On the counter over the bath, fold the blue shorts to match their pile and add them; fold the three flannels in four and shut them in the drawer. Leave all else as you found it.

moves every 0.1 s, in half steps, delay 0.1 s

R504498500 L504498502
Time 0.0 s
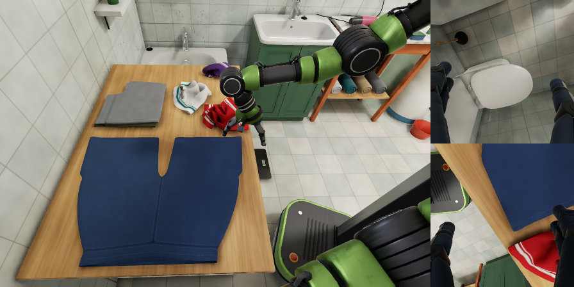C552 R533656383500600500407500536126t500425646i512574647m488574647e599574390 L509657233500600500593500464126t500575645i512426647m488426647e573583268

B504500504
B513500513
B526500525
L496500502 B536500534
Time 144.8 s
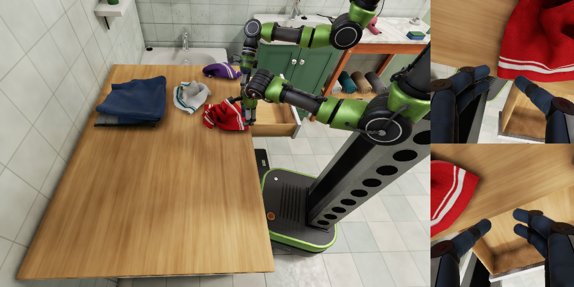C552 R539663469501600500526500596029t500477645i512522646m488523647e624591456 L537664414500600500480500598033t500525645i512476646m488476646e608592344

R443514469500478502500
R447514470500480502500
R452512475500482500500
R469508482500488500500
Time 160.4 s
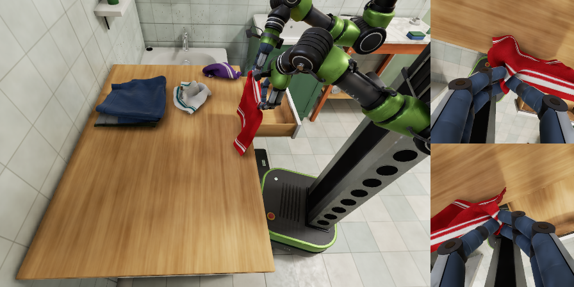C552 R545619433483598499528506596000t500487645i512502646m488503647e641592451 L546619385486599500477497597000t500512644i512497646m488497646e633588333

R488524500 L490524500501498496500
R469526500501500494500 L472526499501498494500
R460526499501500494500 L460526499499500494500
R455524500499500494500 L454526497499500494500
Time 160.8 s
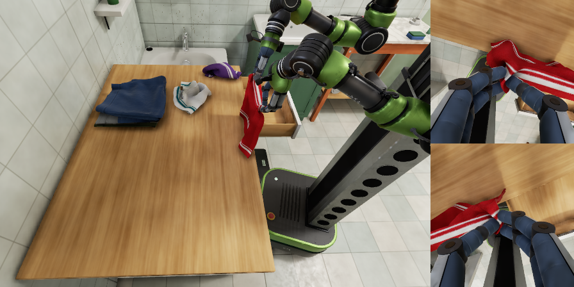C552 R544622433485599500528505596000t500487645i512502646m488503647e641592451 L546622385488599500477497597000t500512644i512497646m488497646e633588334

R456524498501500494500 L454524497499500494500
R456524498 L456524498501500494500
R458524498501500496500 L458524498501500494500
R458524498 L456524498501500494500
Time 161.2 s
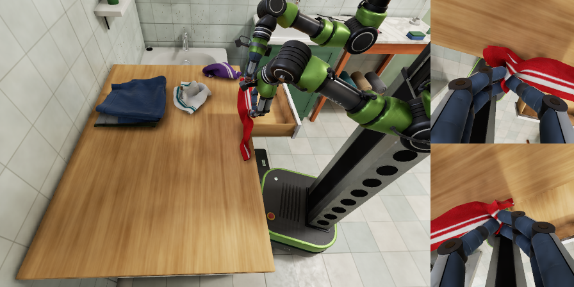C552 R536627433489599500528503596000t500487645i512502646m488503647e632592451 L537627385492600500477498597000t500512644i512497646m488497646e625590338

R456524498 L454524497
R454526497 L454524497499502496500
R453524499500498502500 L454524497499502496500
R453524499 L454524497501502496500
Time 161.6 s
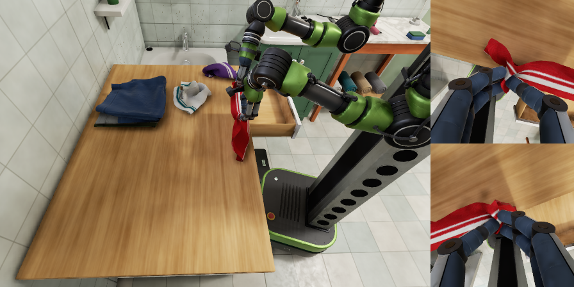C552 R528631433490600500528503596000t500487645i512502646m488503647e624591451 L530631385495600500477499597000t500512644i512497646m488497646e617592342

R455522500500498500500 L454522497501502496500
R456522498500498500500 L454522497501502496500
R456522498500496500500 L453520499501504496500
R456520498 L456520498
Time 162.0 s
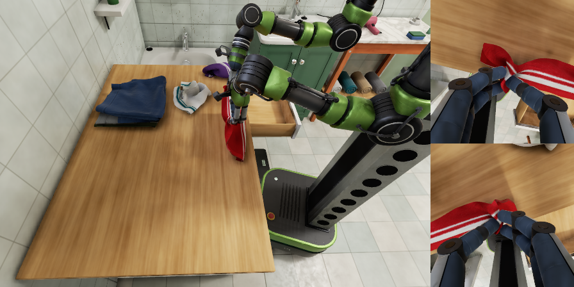C552 R520636433490600500527503596000t500487645i512502646m488503647e617590451 L521636384498600500478499598000t500512644i512497646m488497646e609592345

R455520500 L456520498
R457520500 L458520498500502500500
R458518498502500502500 L458518498
R460516499501500504500 L458518498
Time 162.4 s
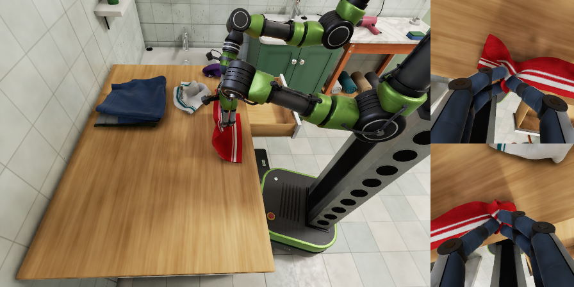C552 R512640433490600499525503597000t500487645i512502646m488503647e609588451 L513640384500600501480499598000t500512644i512497646m488497646e601592347

R462516499501500506500 L460516499
R464516499499500506500 L462516499
R464516499499500508500 L464514499
R465516500500500508500 L466514498
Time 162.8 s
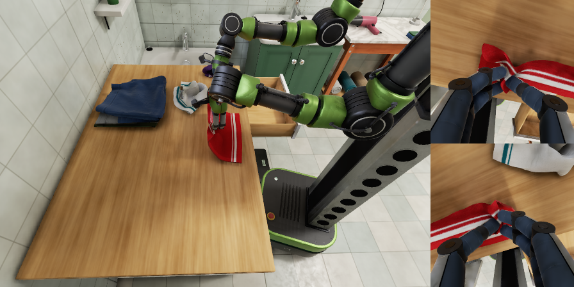C552 R505643432488599500525503597000t500487645i512502646m488503647e603585451 L506643384500600501480499598000t500512644i512497646m488497646e594591348

R467514500500500510500 L466514498
R470512498500500510500 L468514498
R472512499500500510500 L468512498
R472512499500500510500 L472510499
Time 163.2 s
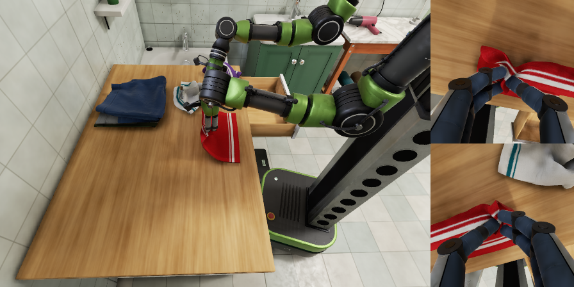C552 R499646432483599500525505597000t500487645i512502646m488503647e599584451 L499646384500600501480499598000t500512644i512497646m488497646e588590349

R474510499500500510500 L472508499
R478508500498500510500 L476508500
R486506499 L484504499
R494502501499500504500
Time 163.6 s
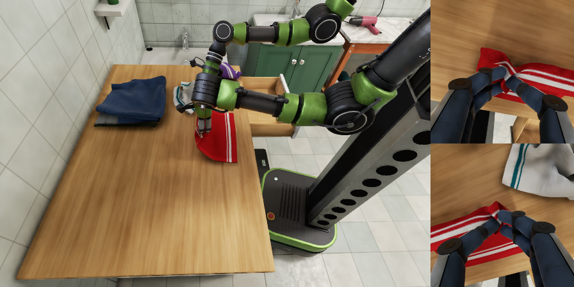C552 R493648432478597500525506597000t500487645i512503646m488503647e596583451 L494648384500600501480499598000t500512644i512497646m488497646e583589350

hold
hold
hold
hold
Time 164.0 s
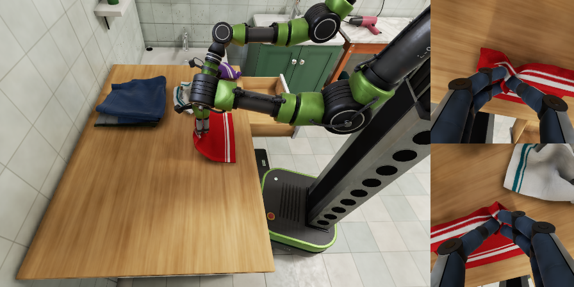C552 R492648432476597499524507597000t500487645i512503646m488503647e596582451 L493648384500600501480499598000t500512644i512497646m488497646e582589350

R506498499 L506502499498500500500
R511500498500498500500 L509506498
R515504497500498498500 L515508497
R519508495501496496500 L519510495
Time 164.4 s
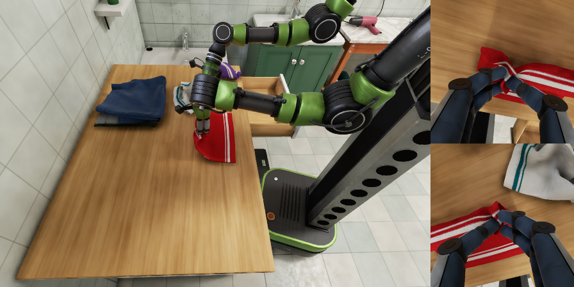C552 R493648432476597499524507597000t500487645i512503646m488503647e596583451 L494649383500600500480500598000t500512644i512497646m488497646e582589350

R523510494501496496500 L523512494500502500500
R528514493501496496500 L525514495
R530516493501496496500 L528516493500504500500
R532520494501494494500 L530518493
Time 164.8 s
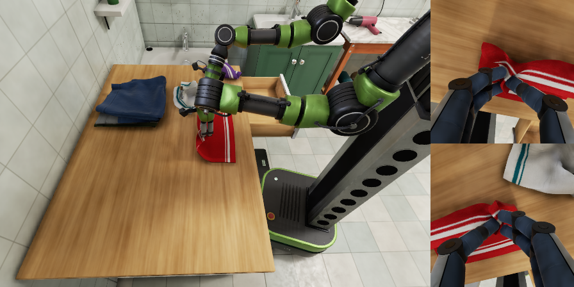C552 R497651431479598499522506597000t500487645i512503646m488503647e598583450 L497651382500600500481500598000t500512644i512497646m488497646e585590349

R532520494501494494500 L532522494500504500500
R534524494503494494500 L534524494
R536526494503494494500 L534528494500504500500
R536530494501492494500 L534530494
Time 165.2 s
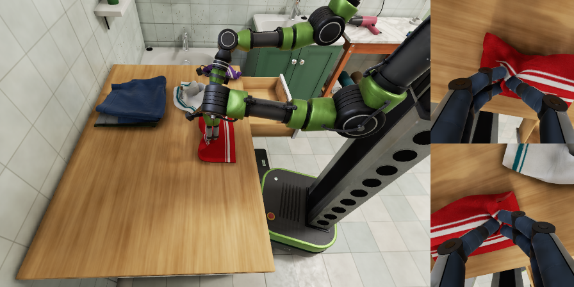C552 R502655430482598500519504598000t500487645i512503646m488503647e600584450 L502655381500600500483500599000t500512644i512497646m488497646e590591348

R535530496501492492500 L533532496500504500500
R533532496501494492500 L533534496
R533534496501494492500 L531534498500504500500
R533534498501494494500 L531534496
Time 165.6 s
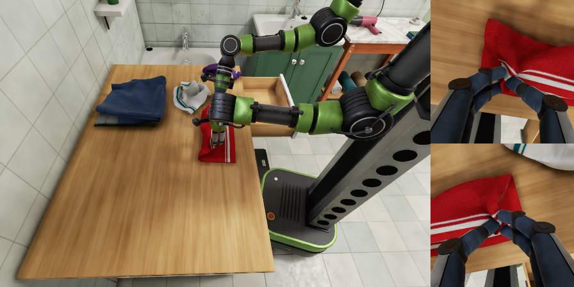C552 R508660429486599500515502599000t500487645i512503646m488503647e602585450 L508661380500600500485500599000t500512644i512497646m488497646e594591348

R533534498501494494500 L531532498500504500500
R533532498501494496500 L531530498
R529530497501496496500 L531530498
R529528499499496496500 L531530498500502500500
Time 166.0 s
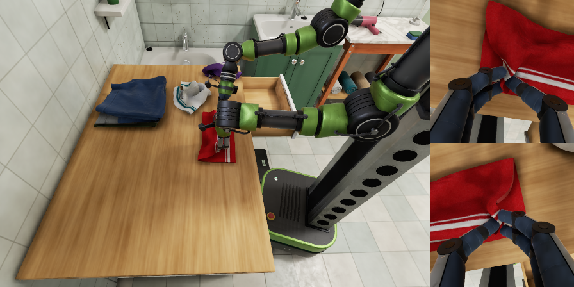C552 R513666428489599500511501599000t500487645i512503646m488503647e603586450 L512667380500600500487500599000t500512644i512497646m488497646e597592347

R525526499499496496500 L527526499
R522524500 L524524500
R520522500500496498500 L520520500
R520518502 L518518499500502500500
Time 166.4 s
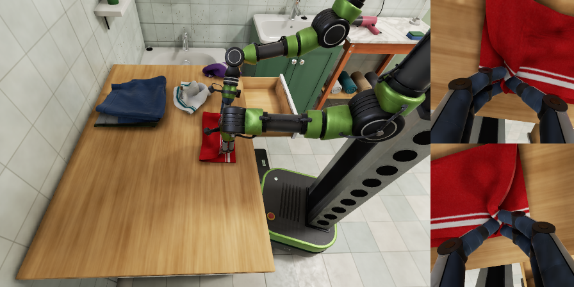C552 R517671428492600499509501600000t500487645i512503646m488503647e604586450 L517671380500600500488500599000t500512644i512497646m488497646e600592346

R516514501500498498500 L516514499
R514512501 L514512501
hold
hold
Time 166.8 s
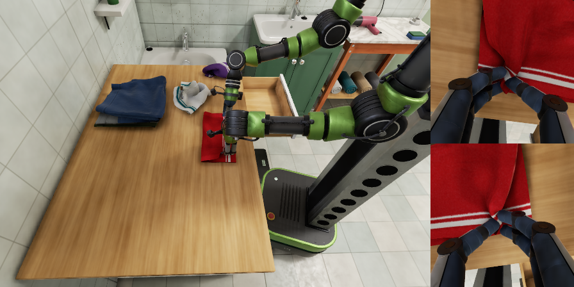C552 R519674428493600499508501600000t500487645i512503646m488503647e605586450 L519674380500600500489500599000t500512644i512497646m488497646e602592346

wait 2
R506498503 L506500501
R507498503 L512500502
R511500506 L518500503
R511500506 L520500504
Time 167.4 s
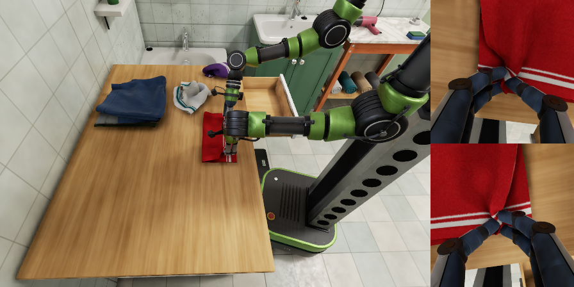C552 R520674428493600499508501600000t500487645i512503646m488503647e606587450 L520674380500600500489500599000t500512644i512497646m488497646e603592346

R507500505
L508500501
hold
hold
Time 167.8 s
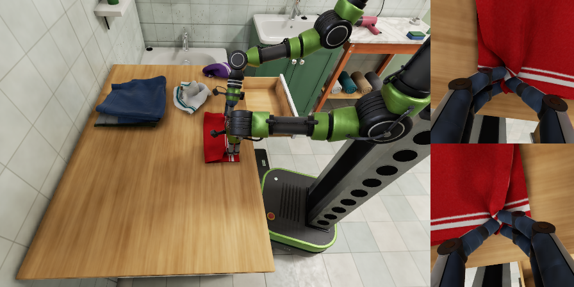C552 R521674429493600499508501600000t500487645i512503646m488503647e607587450 L522674380500600500489500599000t500512644i512497646m488497646e605592346

hold
Rt500522489i500484491 Lt500479490i500517491m500517491
Rt500514493i500493495m500491494 Lt500487494i500507495m500507495
Rt500497499i500511500m500510499 Lt500504499i500489499m500489499
Rt500485500i500518500m500520499 Lt500515501i500482500m500479500
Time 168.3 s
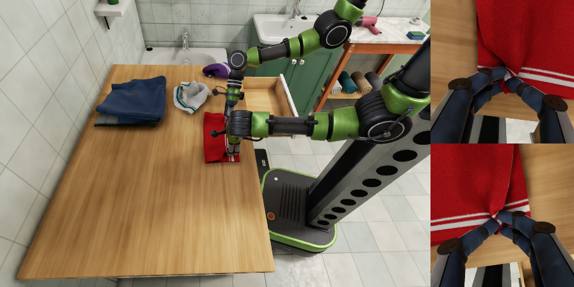C552 R521674429493600499508501600000t500487645i512503646m488503647e607587450 L522675380500600500489500599000t500512644i512496646m488497646e605592346

Rt500482502i500521501m500520500 Lt500518502i500478501m500479501
Ri500519501m500519501 Lt500515502i500482501m500481501
Rt500494501i500511501m500510501 Lt500506500i500490500m500491500
Rt500499500i500505500m500505500 Lt500501500i500497500m500496500
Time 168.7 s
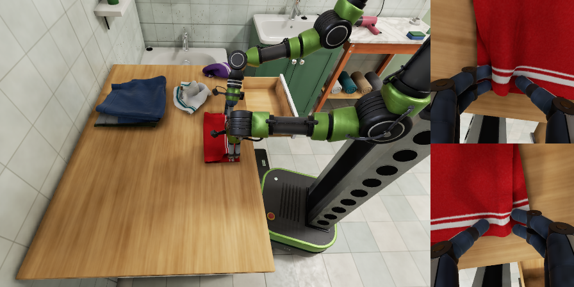C552 R521674429493600499508501600034t500472646i512523646m488523646e607587450 L522675380500600500489500599035t500528645i512475646m488476647e605592346

Ri500501500
hold
R502496500 L502496498
hold
R502494502 L503494496
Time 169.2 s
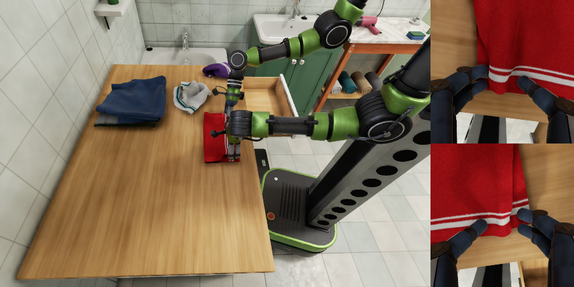C552 R521674429493600499508501600040t500471646i512528647m488528646e607587450 L522674380500600500489500599040t500529645i512472646m488472647e605592346

R504492503 L503492496
R504488503 L501488494
R503482505 L501482492
R501476506 L502476488
